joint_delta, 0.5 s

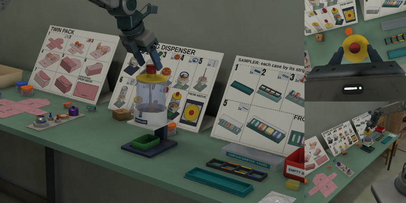R joints 46 37 60 97 140 -34 9, 681 -8 278, 50 16 -85, 30 -95 0, 66. Torso joints 519. Camera -6 -1369 623, 44 85 -29, 89 -45 3

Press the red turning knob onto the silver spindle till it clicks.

R668448660563533453478500
